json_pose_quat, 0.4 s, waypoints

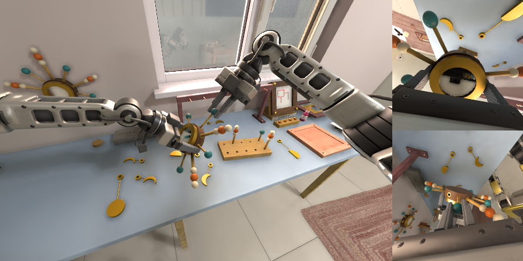R 490 -18 271, -19 56 -81, -69 -66 -29, 20. L 456 56 181, 29 -71 -65, 92 39 -1, 104. Base. Camera 126 8 486, 77 7 -63, 9 -100 0
{"right": {"position": [0.490, -0.018, 0.271], "rotation": [0.239, -0.889, 0.337, 0.200], "gripper": 0.020}, "left": {"position": [0.456, 0.056, 0.181], "rotation": [0.348, 0.499, 0.757, -0.237], "gripper": 0.104}, "base": [0.000, 0.000, 0.000]}

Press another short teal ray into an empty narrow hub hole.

{"right": {"position": [0.488, -0.015, 0.267], "rotation": [0.239, -0.889, 0.337, 0.199], "gripper": 0.000}, "left": {"position": [0.456, 0.056, 0.182], "rotation": [0.348, 0.498, 0.758, -0.238], "gripper": 0.094}}
